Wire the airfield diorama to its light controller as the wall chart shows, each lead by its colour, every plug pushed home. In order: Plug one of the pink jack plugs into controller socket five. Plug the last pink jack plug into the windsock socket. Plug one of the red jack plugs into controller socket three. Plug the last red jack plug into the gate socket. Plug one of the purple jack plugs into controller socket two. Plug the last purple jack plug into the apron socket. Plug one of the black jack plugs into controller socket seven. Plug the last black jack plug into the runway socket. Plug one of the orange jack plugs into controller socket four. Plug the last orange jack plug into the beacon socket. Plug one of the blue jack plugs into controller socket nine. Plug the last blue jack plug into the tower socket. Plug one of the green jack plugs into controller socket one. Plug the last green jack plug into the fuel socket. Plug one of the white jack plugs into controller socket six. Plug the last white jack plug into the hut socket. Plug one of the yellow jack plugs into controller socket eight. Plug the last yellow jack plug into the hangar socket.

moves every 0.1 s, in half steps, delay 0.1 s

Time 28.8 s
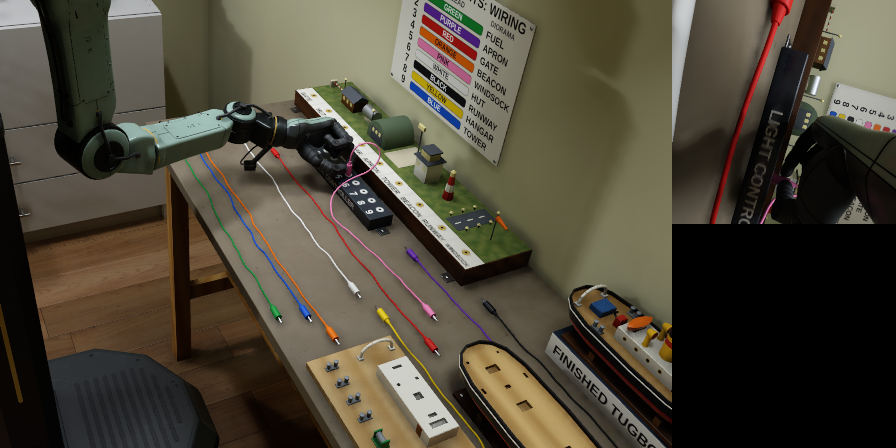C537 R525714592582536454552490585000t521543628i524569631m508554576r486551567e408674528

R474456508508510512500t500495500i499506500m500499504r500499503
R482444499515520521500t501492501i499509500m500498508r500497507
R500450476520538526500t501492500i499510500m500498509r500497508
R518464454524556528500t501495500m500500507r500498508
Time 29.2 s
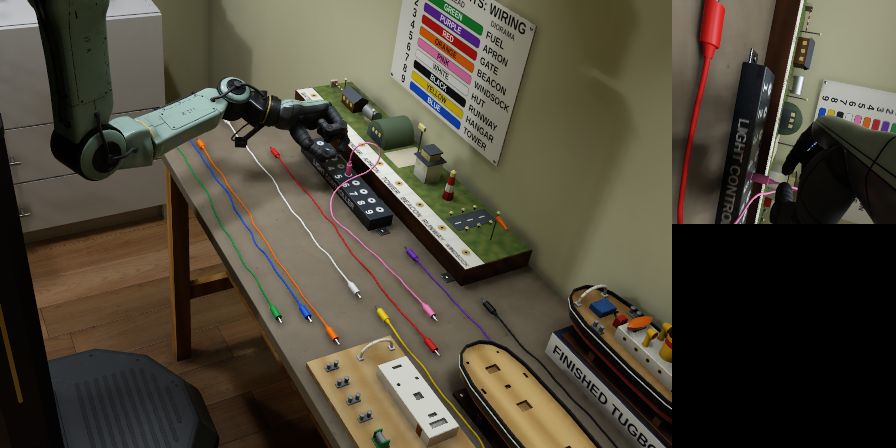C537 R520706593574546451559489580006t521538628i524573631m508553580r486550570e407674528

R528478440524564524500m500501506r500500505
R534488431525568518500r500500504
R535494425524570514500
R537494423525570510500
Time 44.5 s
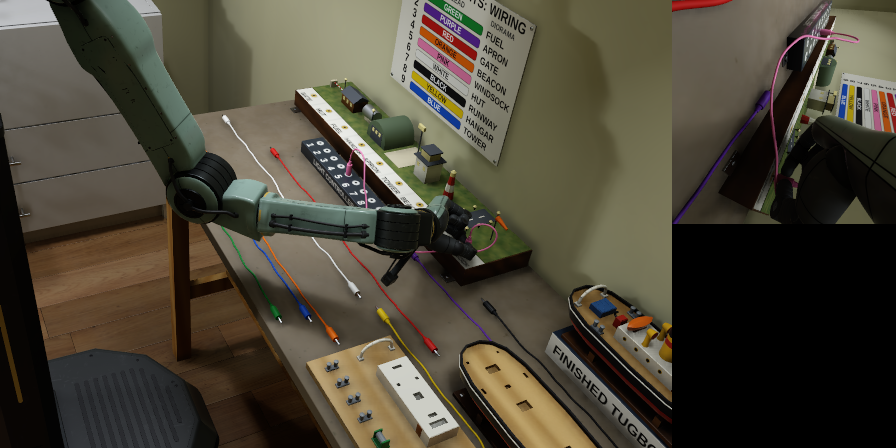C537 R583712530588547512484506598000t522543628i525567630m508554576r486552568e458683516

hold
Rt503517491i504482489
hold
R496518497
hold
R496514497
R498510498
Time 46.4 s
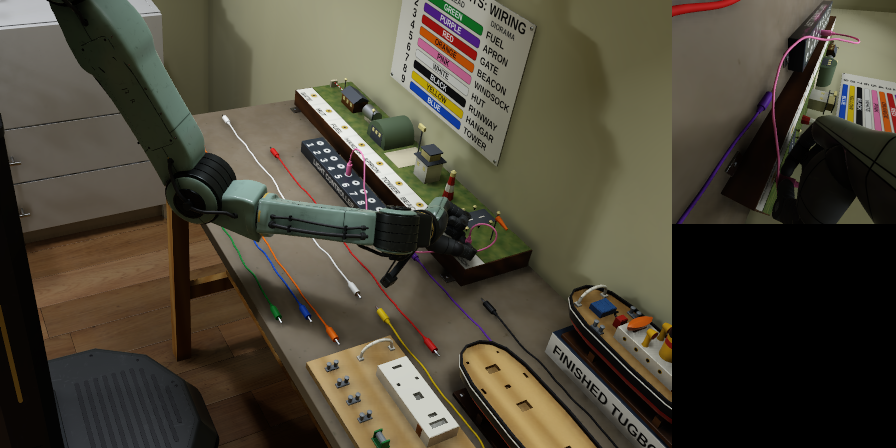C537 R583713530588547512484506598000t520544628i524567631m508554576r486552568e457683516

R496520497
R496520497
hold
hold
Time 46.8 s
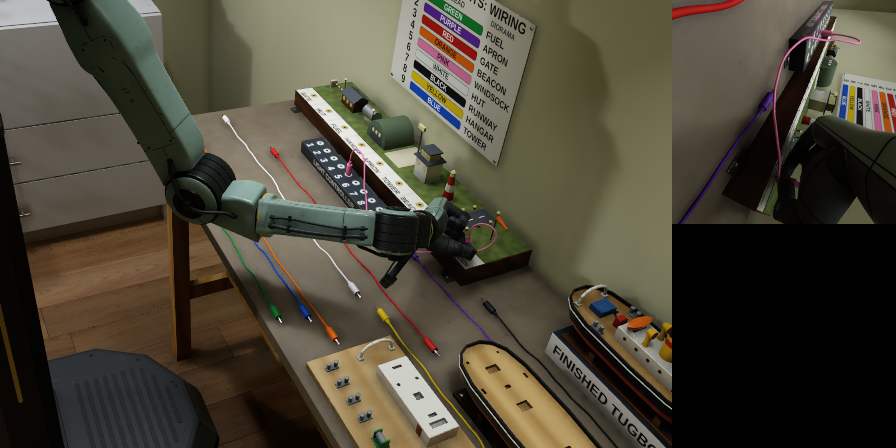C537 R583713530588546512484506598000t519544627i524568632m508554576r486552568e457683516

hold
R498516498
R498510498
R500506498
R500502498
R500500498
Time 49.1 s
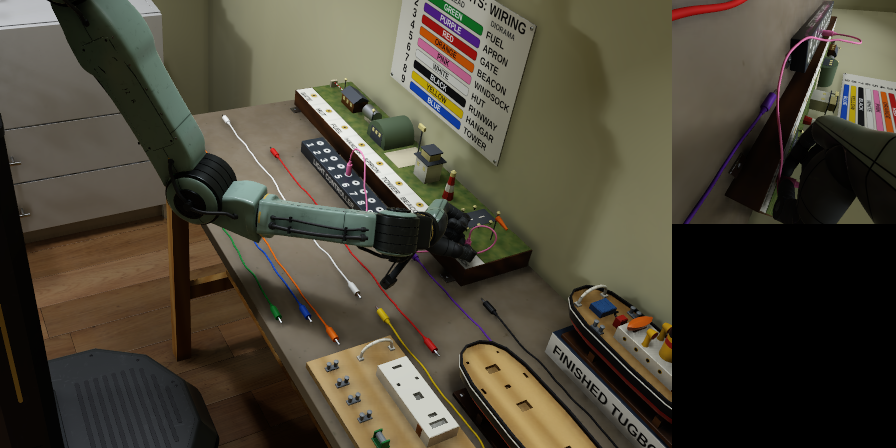C537 R582714530587547512484506598000t521543627i525569630m508553580r486550572e457684516

R478484496500500502500t502488503i498513500m500498507r500499507
R470468495499502504500t501492501i499508501m500499505r500499505
R467454492498514514500t500498499i500502500m500500502
R467444489498528524500i500499500
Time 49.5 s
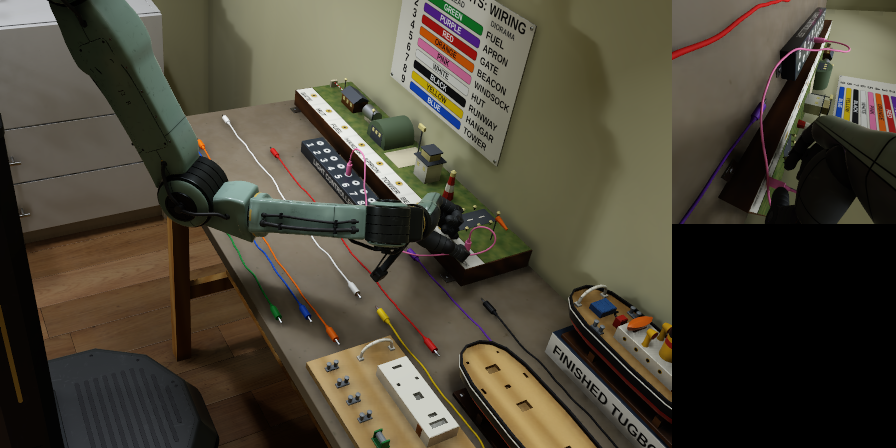C537 R576707528585552507488506599015t523532629i523580630m508552589r487548580e452686517

R478456486500542524500
R488472484502554523500
R493484481505558521500
R495490479506560515500
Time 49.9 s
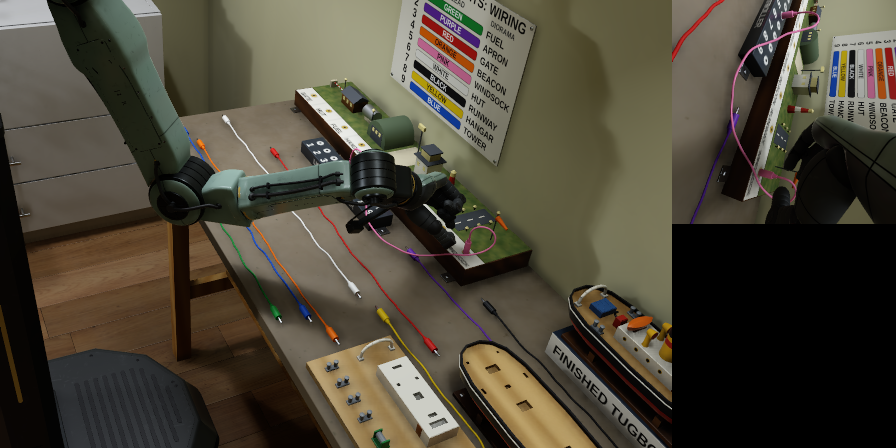C537 R572701524574565482519505598014t522533629i523579630m508552589r486548580e449688520

R496496477506562513500
R496496477508564512500
R496498477509564510500
R496500475511564510500
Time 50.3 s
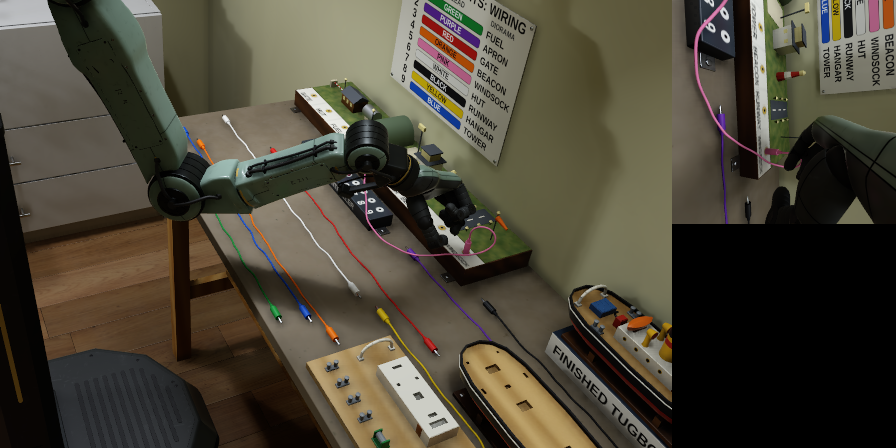C537 R570701517551574456562504578014t522533629i523579630m508552589r486548580e447689524

R498498473511564508500
R497498471513566506500
R495500471513570504500
R495500471513570504500
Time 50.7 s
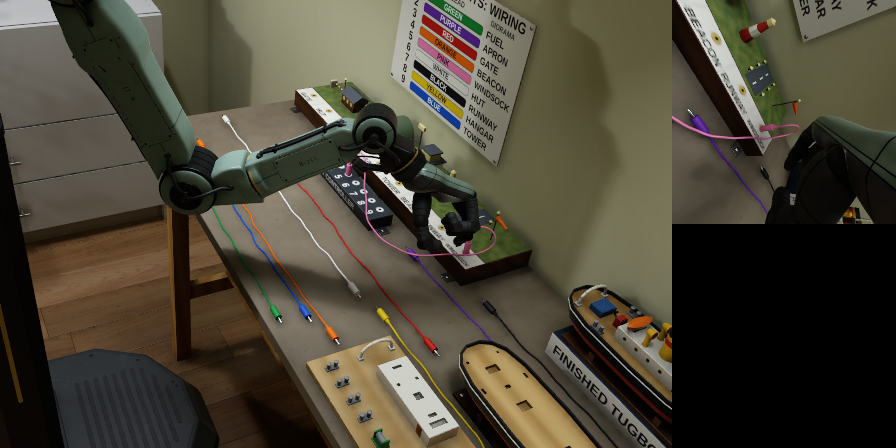C537 R567701509517582446595502532014t522533629i523579630m508552589r486548580e453687528

R495502469516572503500
R495502467516576499500
R493502466517578497500
R492502464515580494500
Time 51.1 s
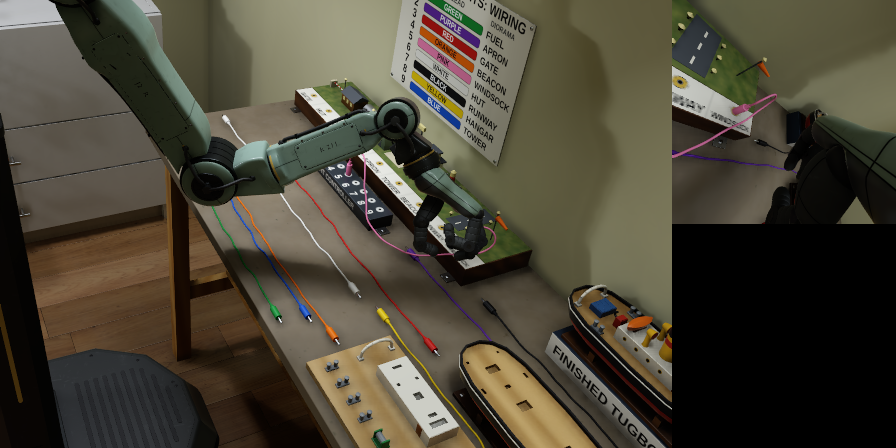C537 R565701502488589457597501476014t522533629i523579630m508552589r486548580e462682530

R490504464515580492500
R490506464514580488500
R490506462511582486500
R490508464509582485500
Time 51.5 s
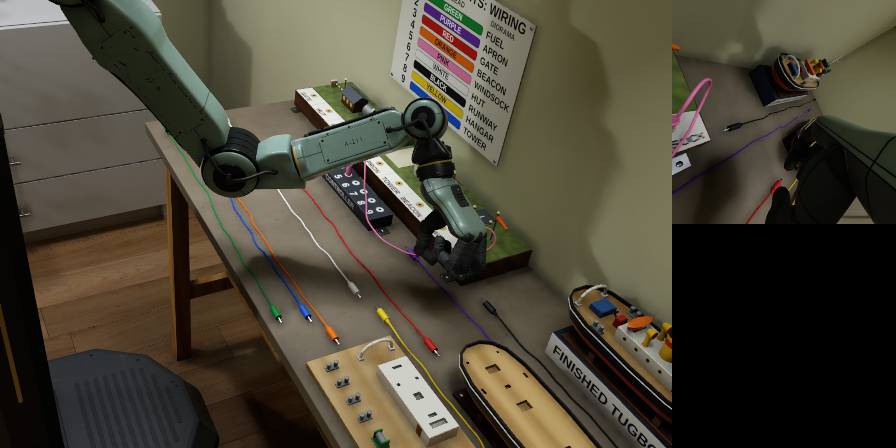C537 R562703495477595479564499423014t522533629i523579630m508552589r486548580e471675528

R491510466509580485500
R491514466505578483500
R489516466501576482500
R489518468499574484500
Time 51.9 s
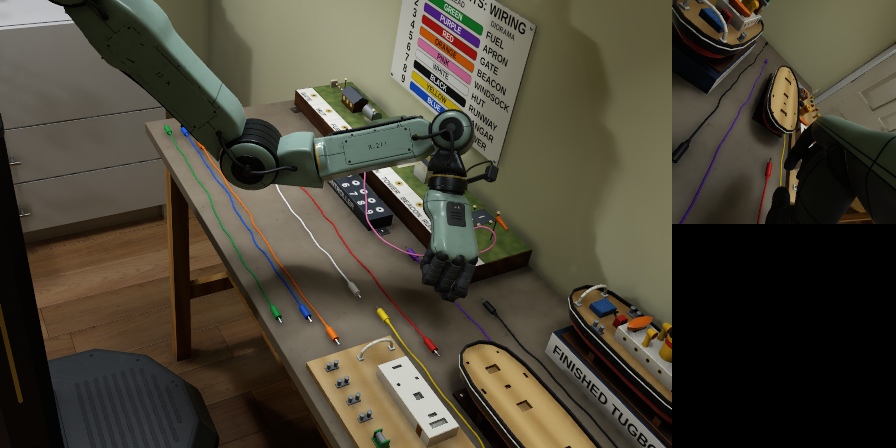C537 R560706489482598495515498401014t522533629i523579630m508552589r486548580e477670526

R491520468496572485500
R493524470494568485500
R494524475494560487500
R495522479495548491500
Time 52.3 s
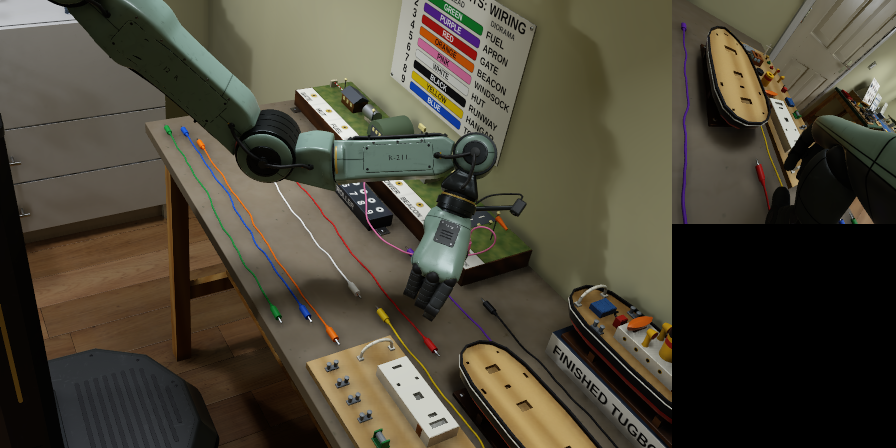C537 R559711482493600499462496408014t522533629i523579630m508552589r486548580e484663522

R496520485495536493500
R498516489495524495500
R497508493496516497500
R498504498
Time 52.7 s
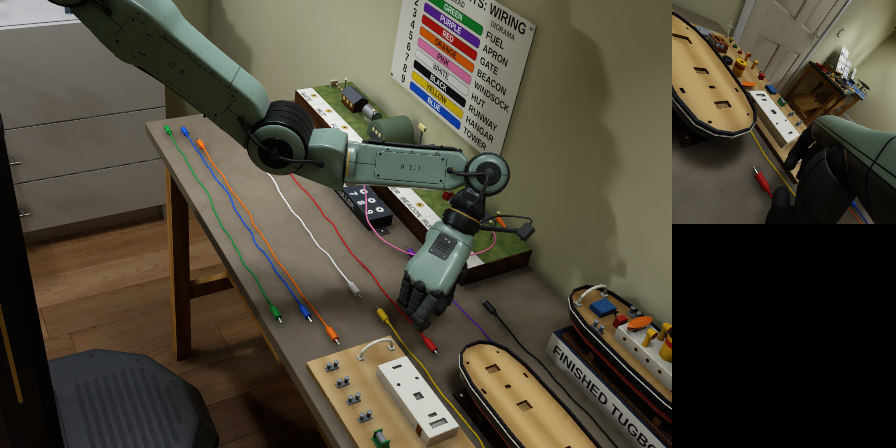C537 R558715479497600496439495421014t522533629i523579630m508552589r486548580e490656519

hold
hold
R500500498
R501512494502500498500
R504524490
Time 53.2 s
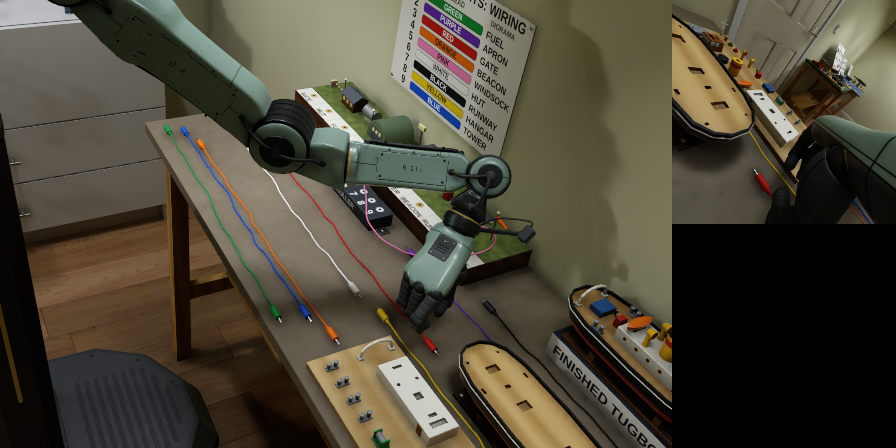C537 R558715479497600497438496421014t522533629i523579630m508552589r486548580e490655518

R504536490
R504542490
R503538492
R503528496
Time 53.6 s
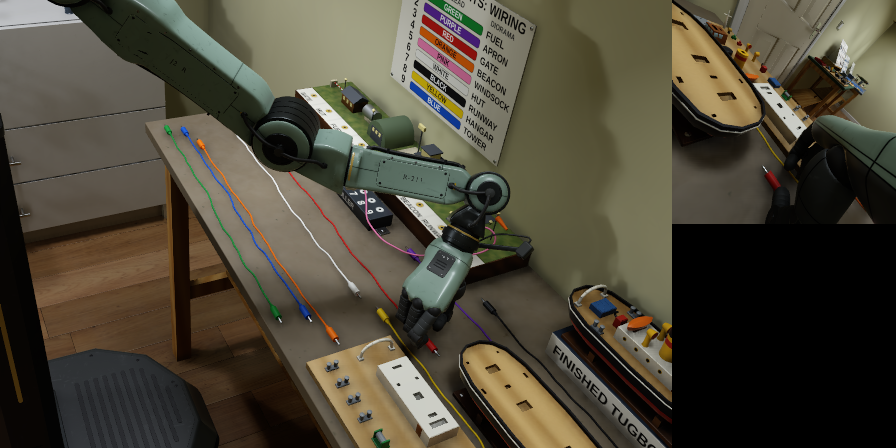C537 R559723477498600497438496422014t522533629i523579630m508552589r486548580e492653517

R500520500
R500512500
hold
hold
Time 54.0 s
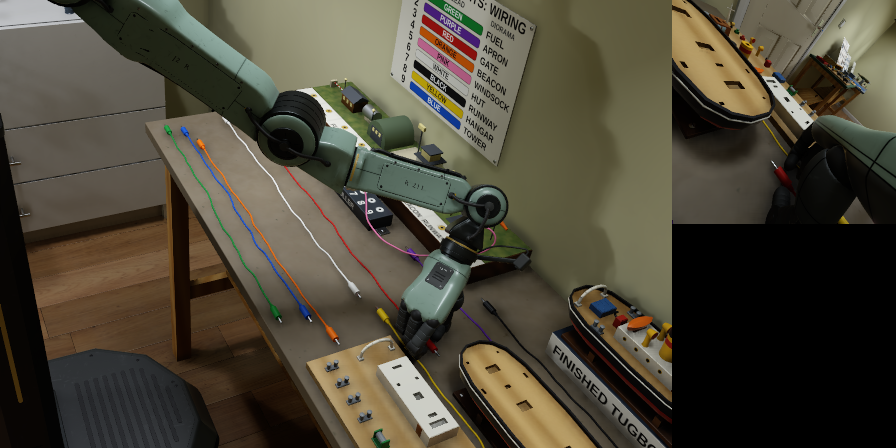C537 R559727476498600497438497421014t522533628i523579630m508552589r486548580e493650517

Rt500501500i500498500
Rt500504500i500495500
hold
Rt500504501i500496501
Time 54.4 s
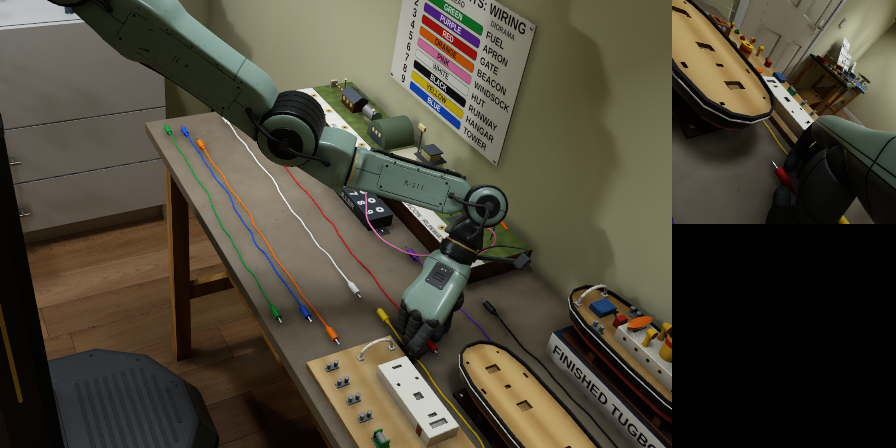C537 R559727476498600497438497421010t522535628i523576630m508552589r486548580e493650517

Ri500496501
Ri500496500
Rt501502500i501495500
Rt501503500i501495500
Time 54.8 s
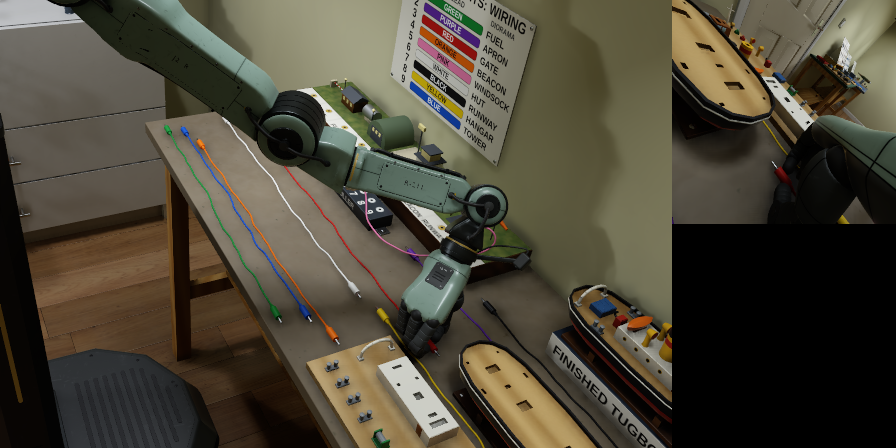C537 R559727476498600497438497421005t522538629i524572631m508552589r486548580e493650517

Rt500503500i500495500
Rt500499500i499500500
Rt501505497i501495497m500500499r500500498
Rt501512494i502490494m500500496r500500496
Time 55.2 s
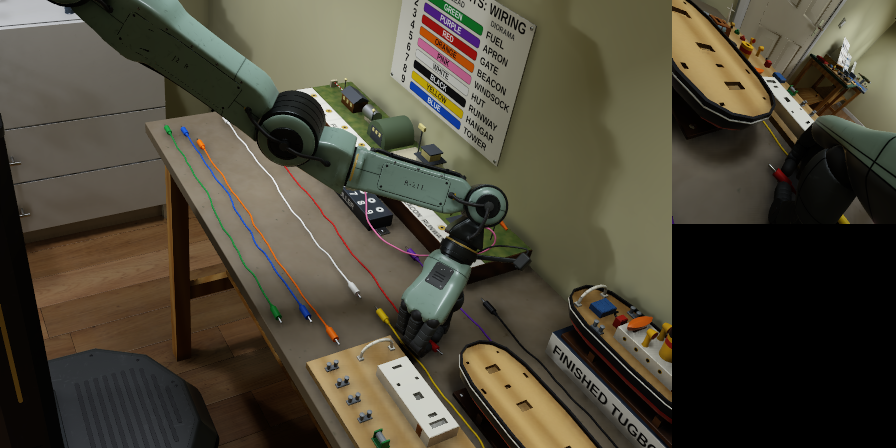C537 R559727476498600497438497421002t522539628i525568630m508552589r486548580e493650517

Rt502517492i503485491
R498496500m500500496r500500496
R500488500t503516493i503485492m500500496r500500497
R500478500498496498500m500500496r500500497
